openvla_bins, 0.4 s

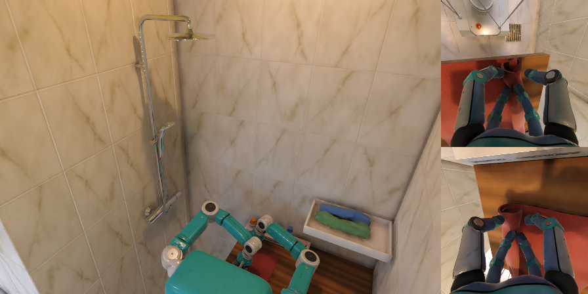R 187 576 1647, -28 75 60, 26 66 -70, 31, tips 0 -31 123, 31 0 124, 0 13 126, -6 0 123. L 105 655 1509, -27 76 59, -93 -5 -37, 34, tips 0 31 123, 32 0 123, 0 -17 126, -7 0 123. Base. Camera 1357, 0 -87 -49

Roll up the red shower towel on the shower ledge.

141 138 126 138 120 143 33 128 128 128 128 128 128 128 128 128 128 128 128 141 139 126 138 120 142 39 128 128 128 128 128 128 128 128 128 128 128 128 128 128 128
